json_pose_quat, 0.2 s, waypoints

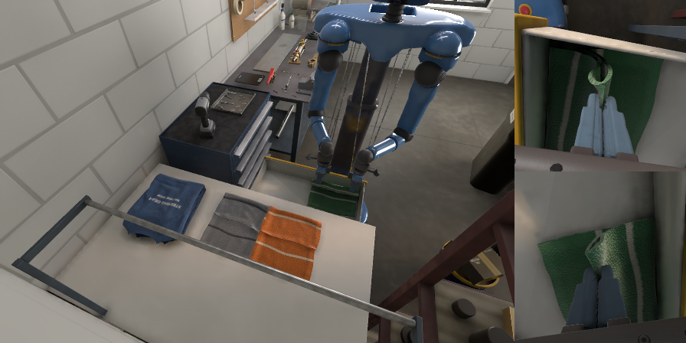R 332 -124 796, 12 0 -99, -99 0 -12, 6. L 329 62 797, 12 -1 -99, 99 0 12, 5. Base. Camera 1331 -99 1902, -63 -25 -74, -36 93 -2
{"right": {"position": [0.332, -0.124, 0.796], "rotation": [0.046, -0.706, 0.706, -0.042], "gripper": 0.006}, "left": {"position": [0.329, 0.062, 0.797], "rotation": [0.046, 0.707, 0.705, 0.042], "gripper": 0.005}, "base": [0.000, 0.000, 0.000]}

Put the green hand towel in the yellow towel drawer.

{"right": {"position": [0.346, -0.122, 0.785], "rotation": [0.033, -0.707, 0.706, -0.031], "gripper": 0.007}, "left": {"position": [0.341, 0.063, 0.785], "rotation": [0.033, 0.707, 0.706, 0.031], "gripper": 0.004}}
